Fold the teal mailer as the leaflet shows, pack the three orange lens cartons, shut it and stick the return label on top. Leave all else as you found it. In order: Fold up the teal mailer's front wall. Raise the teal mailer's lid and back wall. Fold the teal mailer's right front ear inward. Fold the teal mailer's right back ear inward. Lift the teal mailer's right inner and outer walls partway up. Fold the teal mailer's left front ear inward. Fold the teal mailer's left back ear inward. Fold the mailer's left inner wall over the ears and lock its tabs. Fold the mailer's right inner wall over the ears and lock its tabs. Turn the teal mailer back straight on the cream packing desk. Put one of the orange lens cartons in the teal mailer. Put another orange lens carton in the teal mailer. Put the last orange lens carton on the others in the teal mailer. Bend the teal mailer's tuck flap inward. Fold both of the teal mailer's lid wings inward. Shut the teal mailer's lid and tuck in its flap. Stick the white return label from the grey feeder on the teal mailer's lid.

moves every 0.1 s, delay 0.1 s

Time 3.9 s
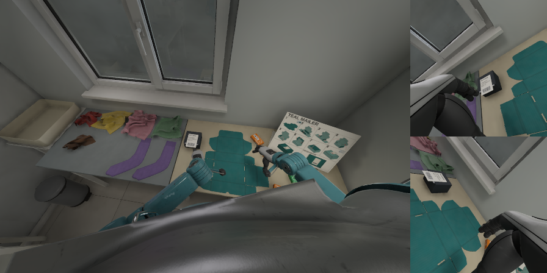C556 R573668321500600500478500598096t515488623i521606624m504606625e605599234 L496661313500600500522500402096t515512623i521394624m504394625e445612240 E487556

B488472501
B492480501
B495490500
hold
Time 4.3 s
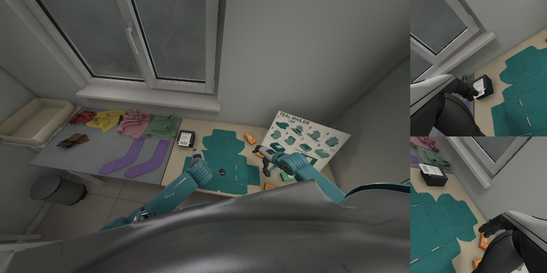C556 R573668321500600500478500598096t515488623i521606624m504606625e604599233 L496661313500600500522500402096t515512623i521394624m504394625e445612240 E487556

hold
hold
hold
hold
